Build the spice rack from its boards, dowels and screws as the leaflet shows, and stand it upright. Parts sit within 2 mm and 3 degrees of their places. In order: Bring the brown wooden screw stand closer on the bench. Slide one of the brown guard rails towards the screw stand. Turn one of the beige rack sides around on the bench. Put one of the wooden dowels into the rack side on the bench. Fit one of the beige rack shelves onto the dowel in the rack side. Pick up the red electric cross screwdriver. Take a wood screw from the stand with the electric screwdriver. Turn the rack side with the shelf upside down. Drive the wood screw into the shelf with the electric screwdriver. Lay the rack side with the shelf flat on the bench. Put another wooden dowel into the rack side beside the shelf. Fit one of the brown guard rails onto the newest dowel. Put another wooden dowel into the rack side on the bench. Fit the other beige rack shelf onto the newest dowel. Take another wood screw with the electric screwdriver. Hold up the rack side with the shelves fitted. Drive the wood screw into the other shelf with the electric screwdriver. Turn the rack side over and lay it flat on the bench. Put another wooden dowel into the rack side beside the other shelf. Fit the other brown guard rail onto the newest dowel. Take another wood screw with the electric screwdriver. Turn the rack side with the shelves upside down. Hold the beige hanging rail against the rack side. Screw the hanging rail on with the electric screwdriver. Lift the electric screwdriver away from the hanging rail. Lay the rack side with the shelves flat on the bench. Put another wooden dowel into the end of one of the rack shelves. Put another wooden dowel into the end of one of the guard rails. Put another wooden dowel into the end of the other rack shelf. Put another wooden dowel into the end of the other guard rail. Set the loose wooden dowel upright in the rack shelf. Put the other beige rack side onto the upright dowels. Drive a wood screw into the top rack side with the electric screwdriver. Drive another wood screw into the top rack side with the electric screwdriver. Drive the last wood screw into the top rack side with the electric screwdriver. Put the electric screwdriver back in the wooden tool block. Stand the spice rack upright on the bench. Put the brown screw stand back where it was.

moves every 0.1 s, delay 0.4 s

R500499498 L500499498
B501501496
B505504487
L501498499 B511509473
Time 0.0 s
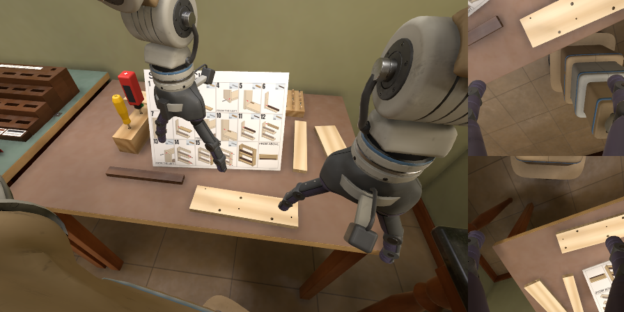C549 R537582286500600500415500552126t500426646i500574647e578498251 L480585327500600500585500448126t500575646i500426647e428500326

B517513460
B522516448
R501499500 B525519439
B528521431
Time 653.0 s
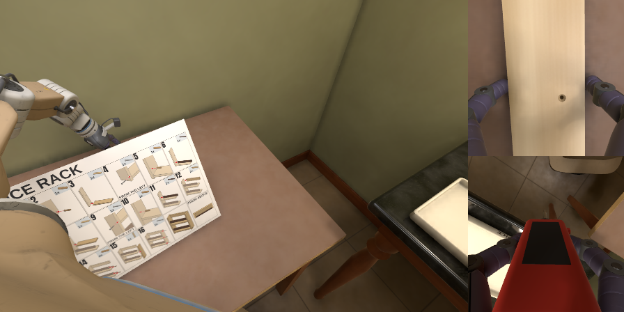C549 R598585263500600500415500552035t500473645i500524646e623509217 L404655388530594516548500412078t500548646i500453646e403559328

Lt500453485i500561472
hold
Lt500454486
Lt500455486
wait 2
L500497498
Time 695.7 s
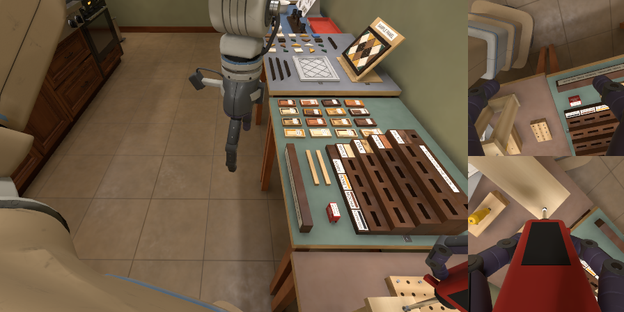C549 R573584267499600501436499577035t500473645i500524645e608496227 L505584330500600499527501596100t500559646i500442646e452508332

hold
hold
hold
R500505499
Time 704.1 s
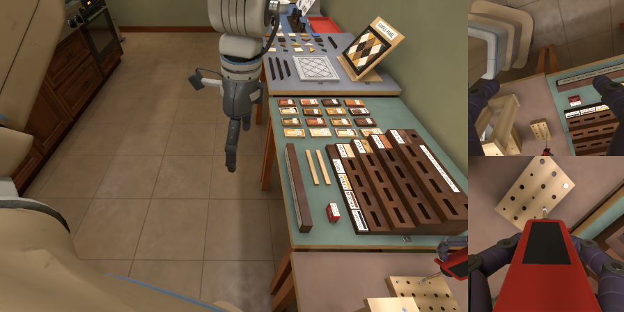C549 R630640290499600502437498578035t500473645i500524646e618542242 L505584330500600499527501596100t500559646i500442646e451507332

hold
hold
R493488495500502500500
R487478490500504500500
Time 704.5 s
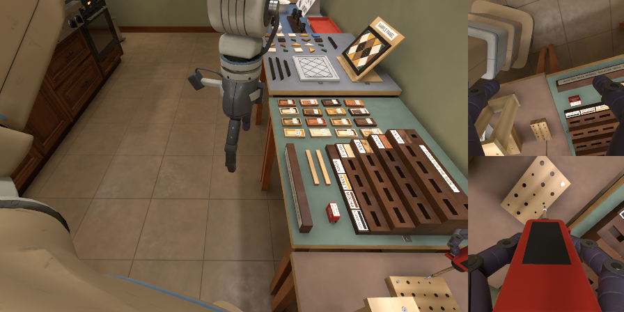C549 R630634290499600502437498578035t500473645i500524646e619539241 L505583330500600499527501596100t500559646i500442646e452507332

R481468484500506500500
R476460479499507500500
R473453477499508500500
R472451477499509500500e502467482
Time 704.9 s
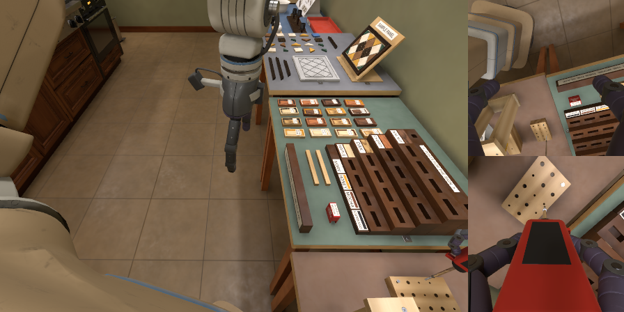C549 R629631289499600502438498579035t500473645i500524646e620536238 L505584330500600499527501596100t500559646i500442646e451507332

R472452477499509500500e496461484
R471451477499509500500e492458484
R471450476499510501500e490459481
R472451476499510501500e487462482
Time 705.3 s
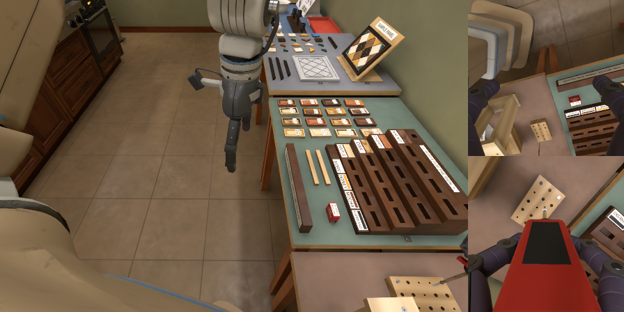C549 R619614281500600502447498585035t500473645i500524646e624524229 L505583330500600499527501596100t500559646i500442646e451507332

R472452476498509501500e484463482
R471451477498509501500e482464481
R472454478499509500500e481467480
R475459480499508500500e481472481
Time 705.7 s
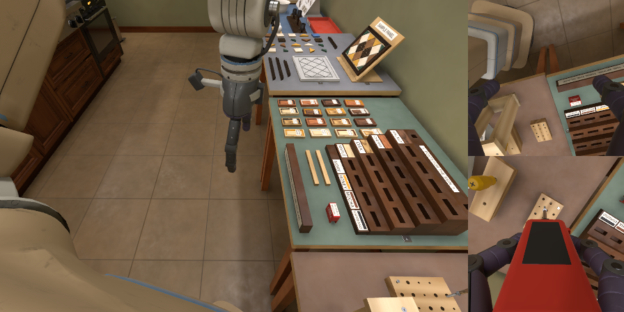C549 R608595272500600502459498591035t500473645i500524646e621507219 L505584330500600499527501596100t500559646i500442646e452508332

R480467484499506501500e485480486
R486476489499504501500e490488492
R492487494e494494498
R497494498499501501500
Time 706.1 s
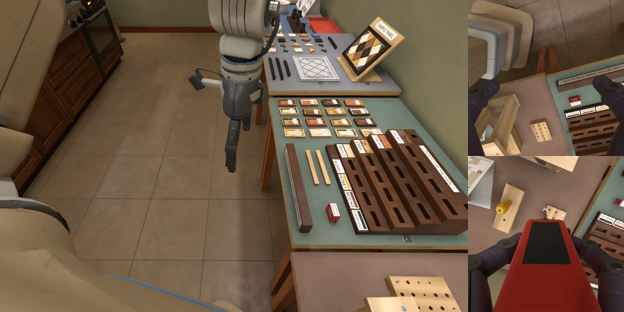C549 R597576263501600501471499596035t500473645i500524646e613494210 L505584330500600499527501596100t500559646i500442646e452508332

hold
hold
B499500499
B494502490
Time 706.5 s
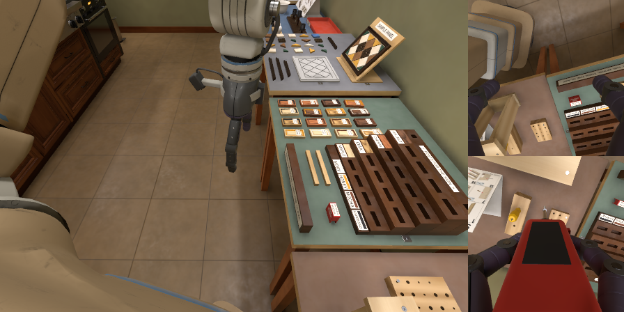C549 R592568259500600500476500597035t500473645i500524646e611490207 L505584330500600499527501596100t500559646i500442646e452508332

B484506473
B474509455
B467511444
B464513440
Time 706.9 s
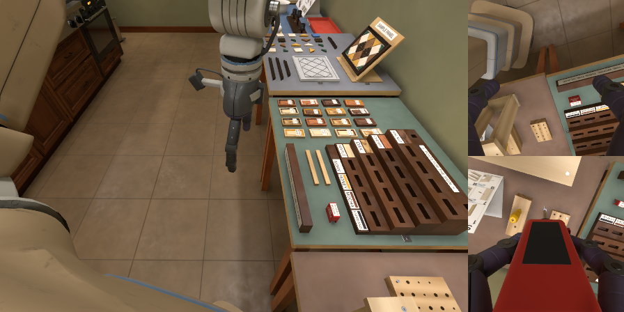C549 R592568259500600500477500597035t500473645i500524646e610490205 L505584330500600499527501596100t500559646i500442646e452508332

B467512445
B475509456
R500500505 B485505473
hold
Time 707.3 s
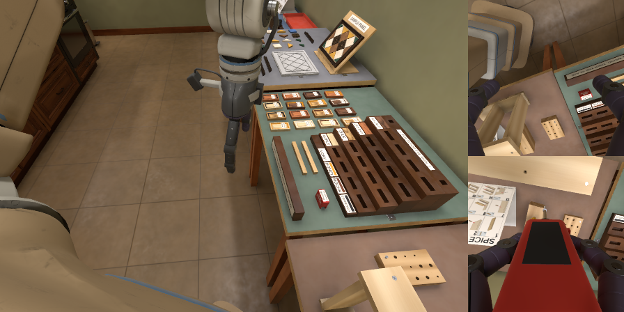C549 R592568258500600500477500597035t500473645i500524646e608490202 L504583330500600499527501596100t500559646i500442646e452507332

hold
hold
hold
hold
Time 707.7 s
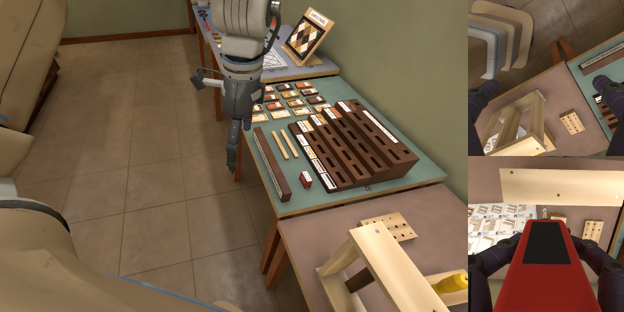C549 R593568260500600500477500597035t500473645i500524646e612491209 L506584331500600499527501596100t500559646i500442646e453508334

hold
hold
hold
hold
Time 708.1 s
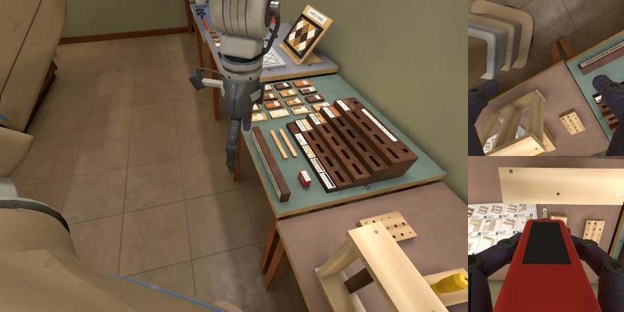C549 R592568259500600500477500597035t500473645i500524646e611490207 L505584330500600499527501596100t500559646i500442646e451508332

hold
R491504504
R484510511501500500500
R483513514
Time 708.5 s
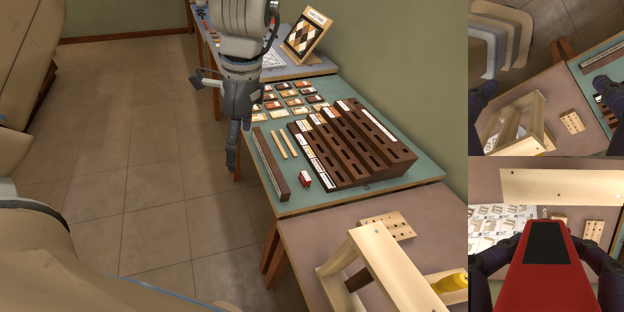C549 R592568259500600500477500597035t500473645i500524646e611490207 L505584330500600499527501596100t500559646i500442646e452508332

R485511512501500501500
R490505507
R496500501
R499498498501500500500
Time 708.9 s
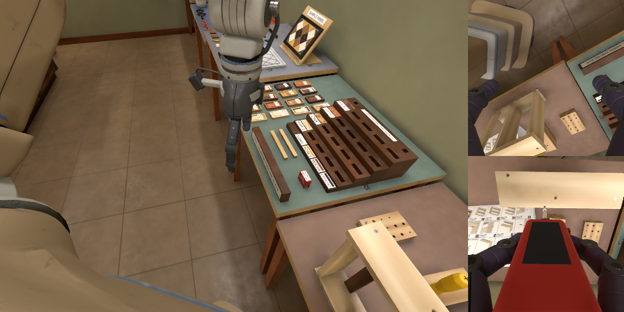C549 R588572263500600500477500597035t500473645i500524646e610491213 L505584330500600499527501596100t500559646i500442646e452508332

hold
R499498499i500448465
R499503500
R500507500
